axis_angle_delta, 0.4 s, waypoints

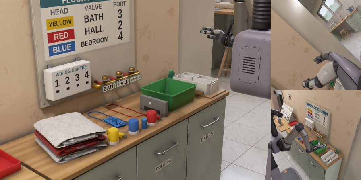R 455 -348 310, 91 39 14, 40 -92 -6, 61, tips 13 2 105, 20 74 106, 5 77 105, -8 34 56. Base. Camera -411 1186 619, 61 -73 -32, -77 -64 -1

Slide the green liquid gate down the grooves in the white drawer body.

position: 1.9 -0.6 -1.8; rotation: -0.83 0.52 0.21 17.7; gripper: 2.8; thumb: 0.0 1.8 0.0; index: 0.0 -1.2 0.0; middle: 0.0 -1.9 0.0; ring: 0.0 -0.1 0.1
